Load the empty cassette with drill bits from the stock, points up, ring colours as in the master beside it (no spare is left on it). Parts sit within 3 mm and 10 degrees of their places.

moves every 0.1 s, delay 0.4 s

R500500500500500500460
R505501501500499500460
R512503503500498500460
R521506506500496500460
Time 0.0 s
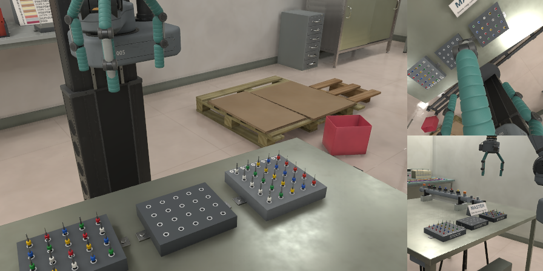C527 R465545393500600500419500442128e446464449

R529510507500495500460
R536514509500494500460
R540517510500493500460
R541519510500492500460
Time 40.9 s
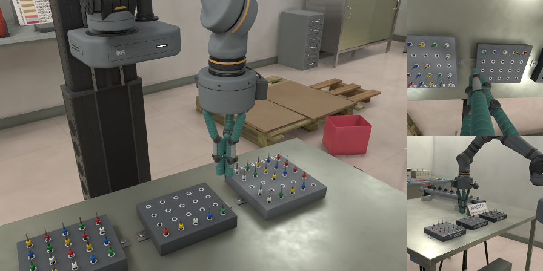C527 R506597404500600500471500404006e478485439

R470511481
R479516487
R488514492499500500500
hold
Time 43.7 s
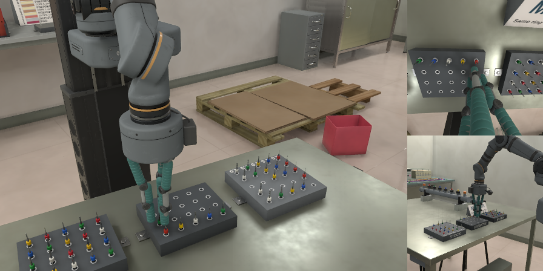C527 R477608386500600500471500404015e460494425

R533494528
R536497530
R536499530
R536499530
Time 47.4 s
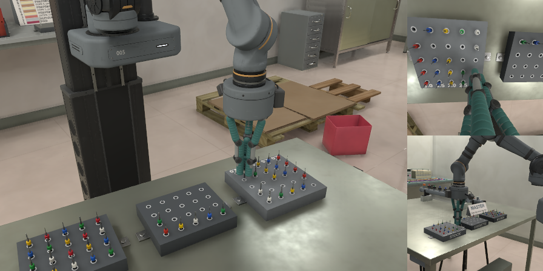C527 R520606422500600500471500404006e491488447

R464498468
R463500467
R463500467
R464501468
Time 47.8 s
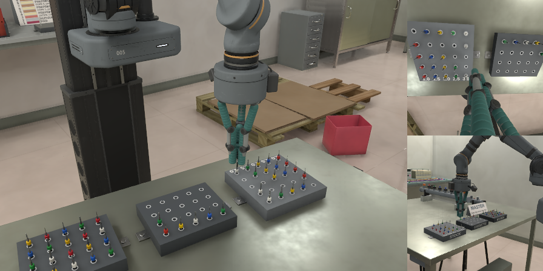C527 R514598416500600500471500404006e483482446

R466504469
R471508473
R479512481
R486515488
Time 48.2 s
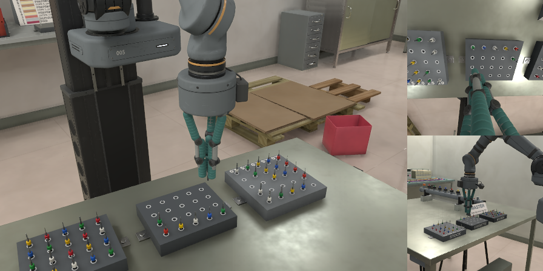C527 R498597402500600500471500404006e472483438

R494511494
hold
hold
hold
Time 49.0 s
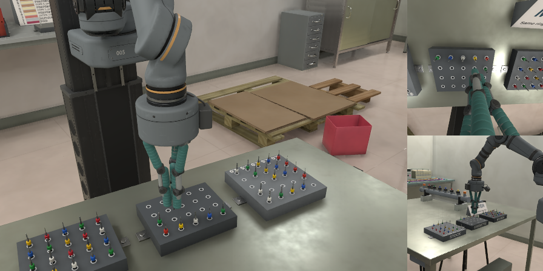C527 R483603389500600500471500404006e464490429

R500514500
R500508500
R500505500
hold
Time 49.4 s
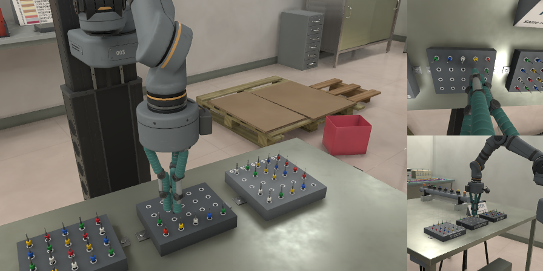C527 R483607389500600500471500404006e465493428

hold
R500500500500500500510
R500500500500500500509
hold
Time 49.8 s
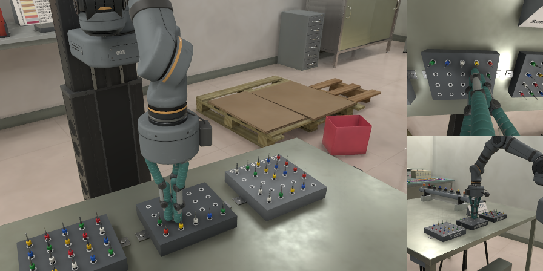C527 R483612389500600500471500404006e465495426

hold
R500499500
R500493500
R500486501
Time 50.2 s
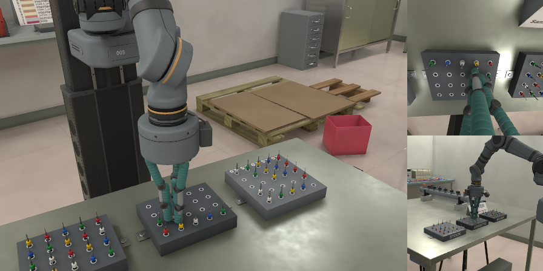C527 R484612389500600500471500404011e465495426

R500480501
R501477501
R512479505
R524484511
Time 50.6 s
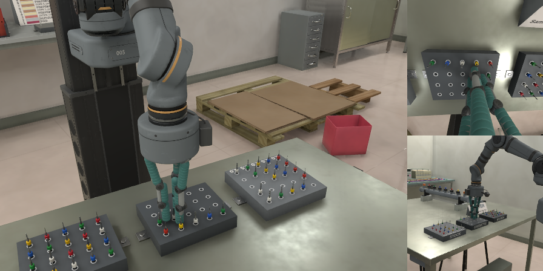C527 R484611389500600500471500404015e465495427

R538490518
R546495522
R550497524
R549498523
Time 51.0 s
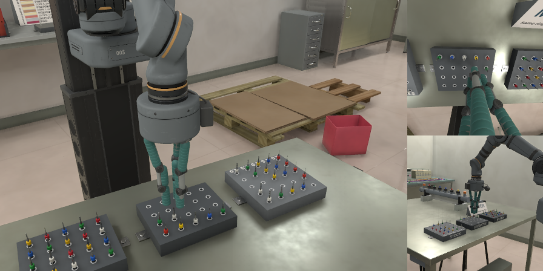C527 R485601390500600500471500404015e465489430

R550499524
R550500524
R550501524
R549500523
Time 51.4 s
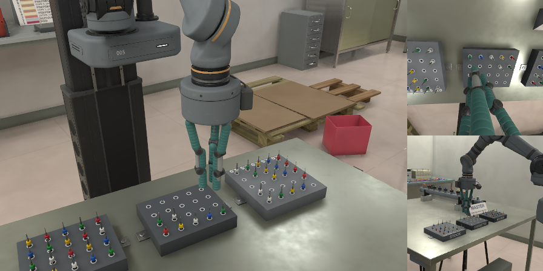C527 R504598399500600500471500404015e477487437

R549500524
R549500523
R544503521
R537506517
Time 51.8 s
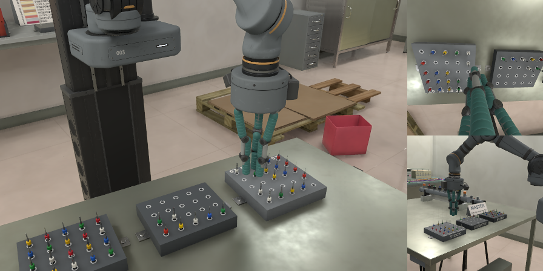C527 R525598409500600500471500404015e491490444

R525509511
R515513506
R507518502
R502521500
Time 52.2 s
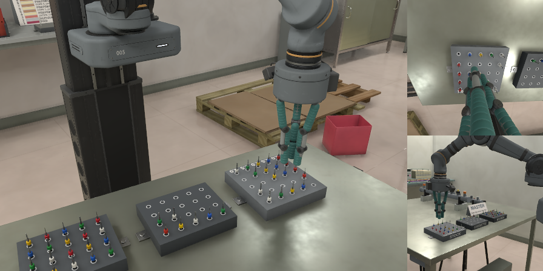C527 R546598419499600500471500404015e505496451

R500520500
R500516500
R500509500
R500505500
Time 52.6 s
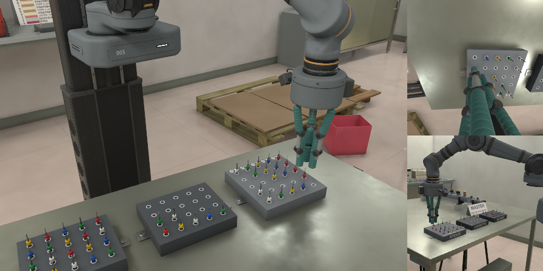C527 R553603423500600500471500404015e511503453

hold
hold
hold
hold
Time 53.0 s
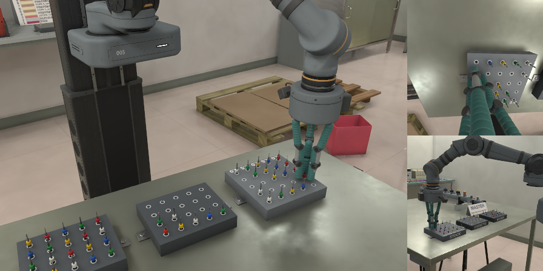C527 R554611423500600500471500404015e512507452

R500500500500500500485
hold
hold
hold
hold
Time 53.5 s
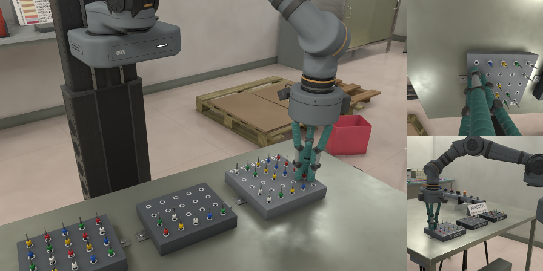C527 R554611423500600500471500404015e512508452

hold
hold
hold
R500497500
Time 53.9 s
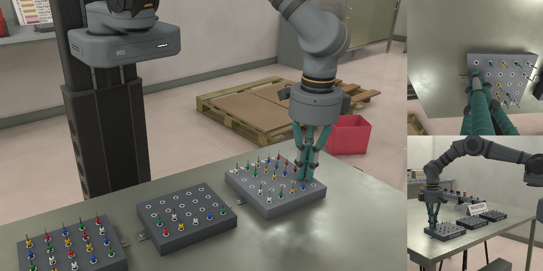C527 R554611423500600500471500404006e512508452

R500491500
R500483500e496491501
R500475500e494488501
R494473498
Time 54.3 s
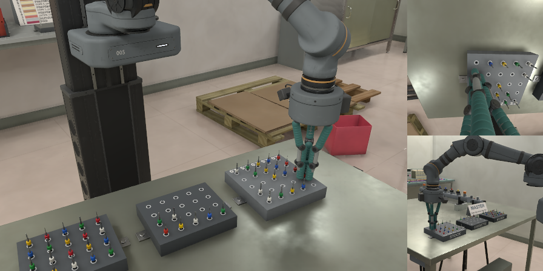C527 R554611423500600500471500404006e512508452

R485478494
R474485489
R464491483
R458496480
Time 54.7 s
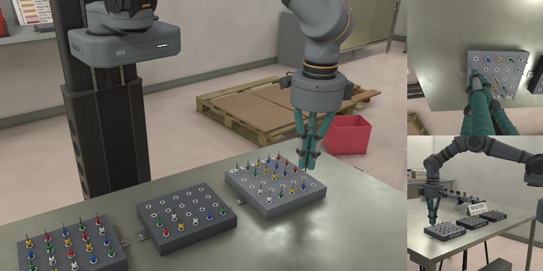C527 R554603423500600500471500404006e510504453

R456499479
R455500479
R455500479
R455500479
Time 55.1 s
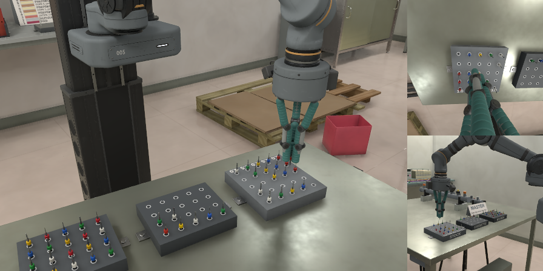C527 R544597418500600499471499404006e502495450

R456500479
R456500479
R455500479
R457502480
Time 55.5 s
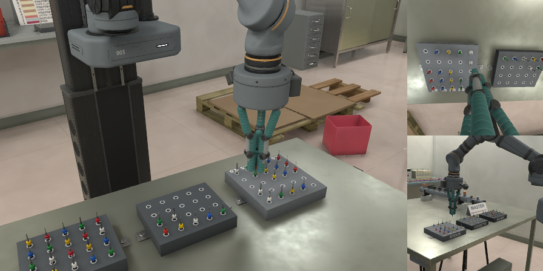C527 R522597408500600500471500404006e489489443

R461505482
R469511486
R479515490
R489513494
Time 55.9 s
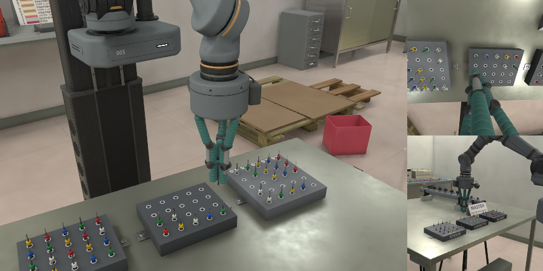C527 R505597400500600500471500404006e477487437

R496507497
hold
hold
R501510501
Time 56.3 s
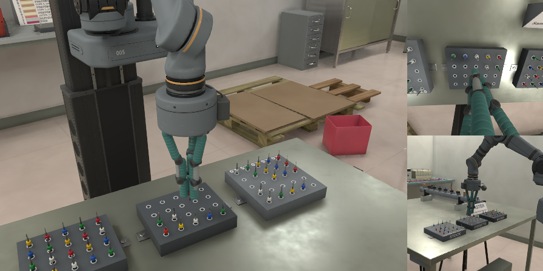C527 R490602393500600500471500404006e468489432

R501519500
R501520499
R500514500
R499508501
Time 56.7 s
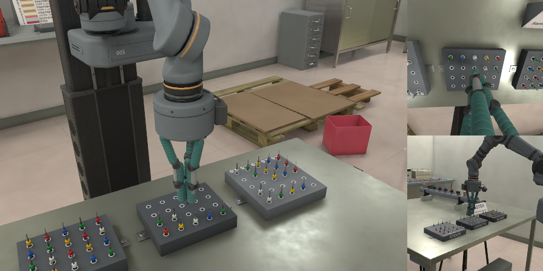C527 R490603393500600500471500404006e468490431

R499505501
hold
hold
hold
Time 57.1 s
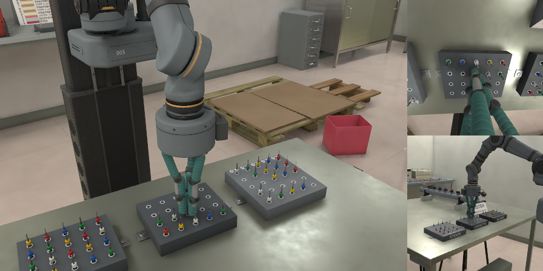C527 R490611393500600500471500404006e470494429

R500500500501500500510
R500500500501500500509
R500500500500500500500
hold
R500496500
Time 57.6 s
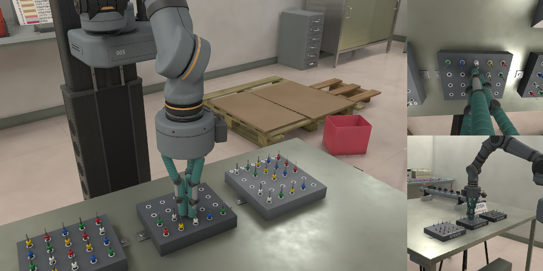C527 R490612393500600500471500404006e470495429

R500490500
R500483500
R500477500
R505477503
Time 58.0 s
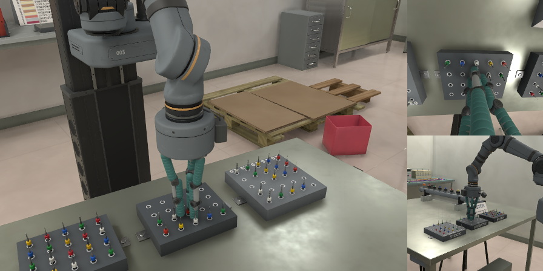C527 R490611393500600500471500404015e470495428

R514482509
R525488516
R533493521
R537496524
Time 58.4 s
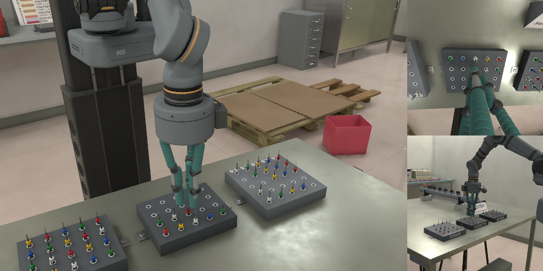C527 R490605393500600500471500404015e468491430

R539498524
R539499525
R539500525
R539500525
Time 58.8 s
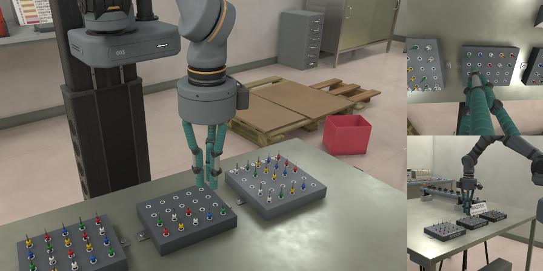C527 R502599400500600500471500404015e474487436

R539500524
R537501523
R532504520
R524507515
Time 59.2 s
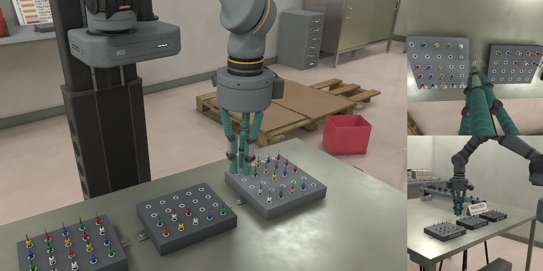C527 R519598411500600500471500404015e485487443

R516511509
R508515505
R503520501
R500521500
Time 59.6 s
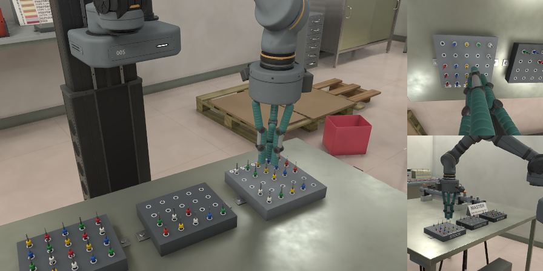C527 R534599421500600500471500404015e496489449

R500518500
R500512500
R500507500
R500503499
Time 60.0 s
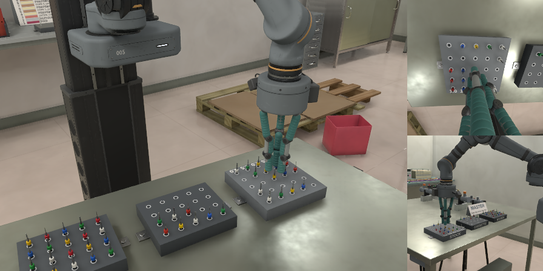C527 R537605422500600500471500404015e501494450

hold
hold
hold
R499500501500500500485
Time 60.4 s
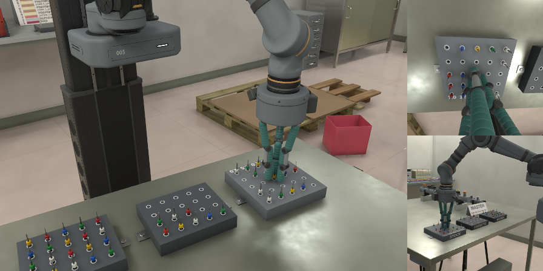C527 R537611422500600500471500404015e502497449

hold
R500500500
hold
hold
hold
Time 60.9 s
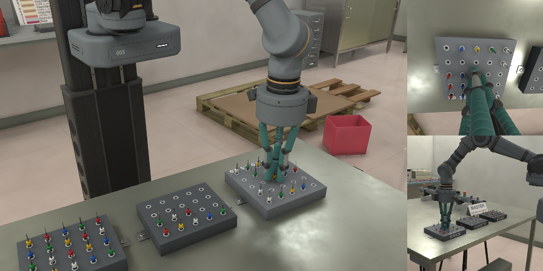C527 R537611422500600500471500404015e502498449

hold
hold
R500497500
R500491500
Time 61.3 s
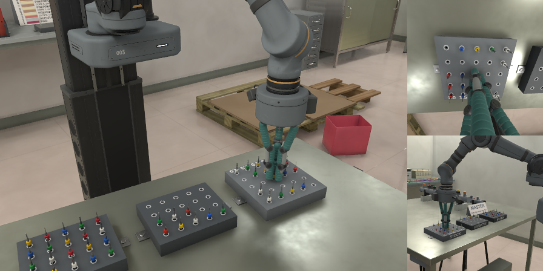C527 R537611422500600500471500404006e502498449

R500483500
R500475500
R495474497
R487478492
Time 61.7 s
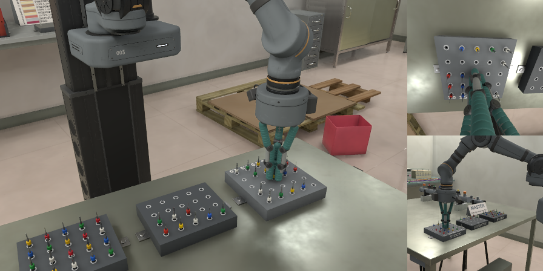C527 R537611422500600500471500404006e502497449

R477484485
R468491479
R462496476
R460499474
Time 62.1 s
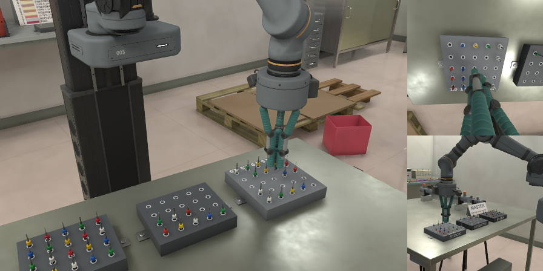C527 R537603422501600500471500404006e499491450

R459499474
R459500474
R461502475
R465506477
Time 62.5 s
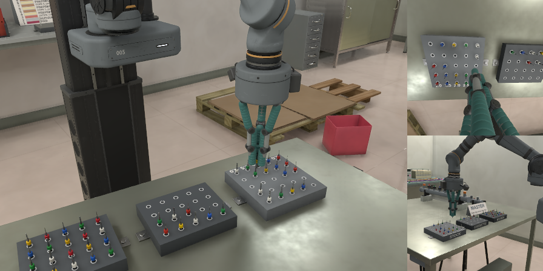C527 R523597414500600500471500404006e490487446

R473511482
R481515488
R489513493
hold
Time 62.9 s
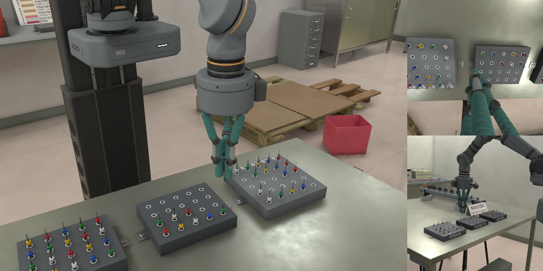C527 R506597402500600500471501404006e478486438

R499501499
hold
hold
R501510500
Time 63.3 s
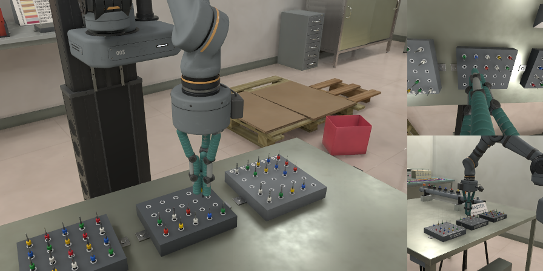C527 R497603397500600501471501404006e473489433

R501520500e500515495
R501520500e501515495
R500514500
R500508500
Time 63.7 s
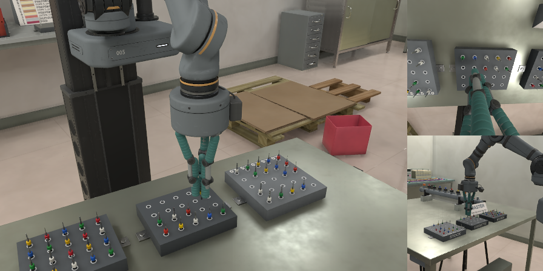C527 R496603396500600500471500404006e473489433

R500506500
hold
hold
R500500500500500500510
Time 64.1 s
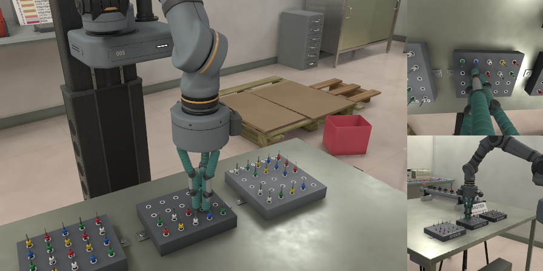C527 R497610396500600500471500404006e474494431

R500500500500500500509
hold
hold
R500499500
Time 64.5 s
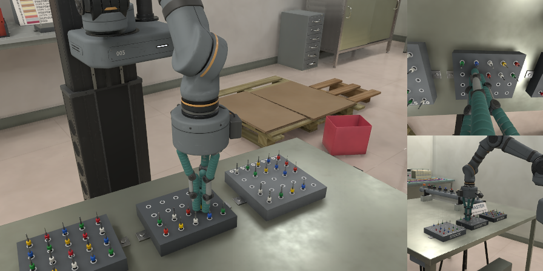C527 R497612396500600500471500404006e474495431

R500493500
R500486501
R500480501
R502477501
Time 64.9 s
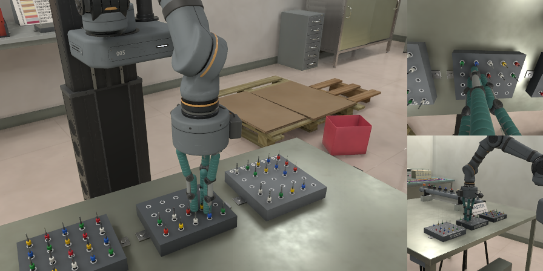C527 R497612396500600500471500404015e474495431

R510479506
R519485512
R529491519
R535494522
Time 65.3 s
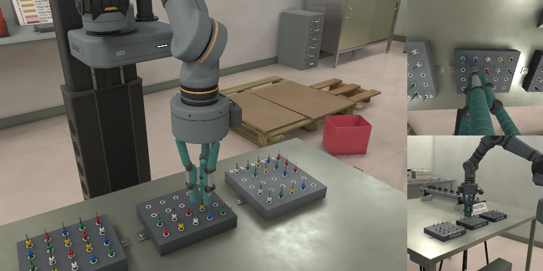C527 R497605396500600500471500404015e473492432

R539497524
R539499525
R539500525
R539499524
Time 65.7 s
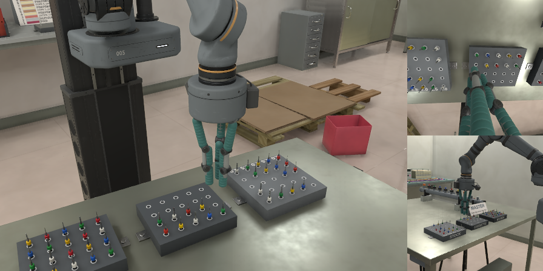C527 R506599403500600500471500404015e477487437

R539500524
R538501524
R534503522
R529505518
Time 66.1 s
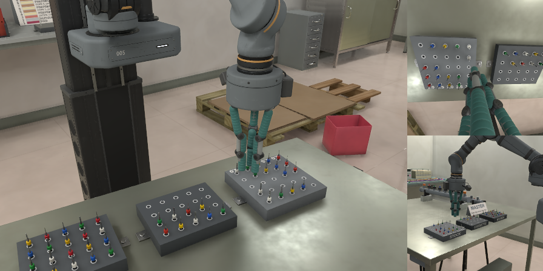C527 R523598413500600500471500404015e488488444

R520509512
R512513507
R505518503
R502520501
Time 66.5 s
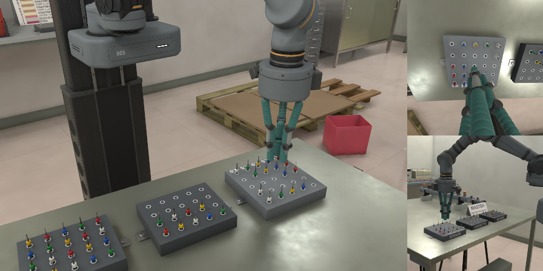C527 R539599423500600500471500404015e499490451

R500519500
R500516500
R500510499
R500505500
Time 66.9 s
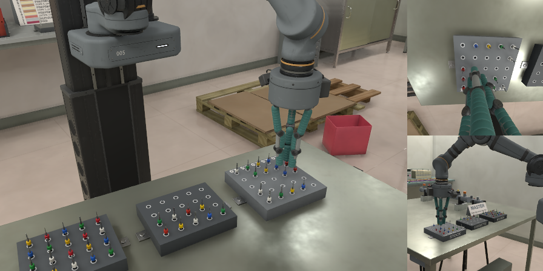C527 R543605426500600500471500404015e504495453

hold
R500501500
hold
hold
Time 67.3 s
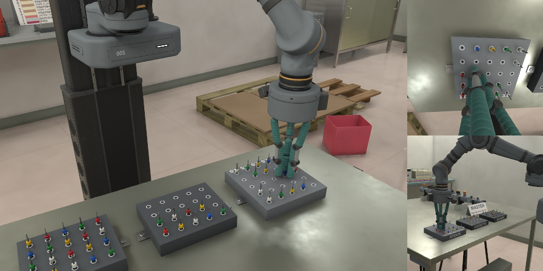C527 R543611426500600500471500404015e506500452

R500500500500500500485
hold
hold
hold
hold
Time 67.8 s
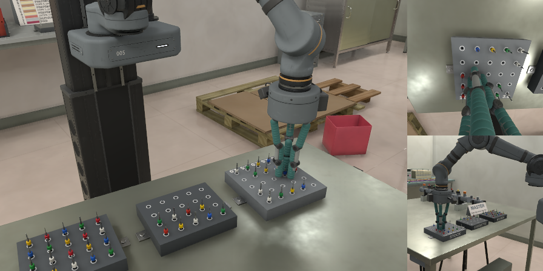C527 R543612426500600500471500404015e506500452

hold
hold
hold
R500498500
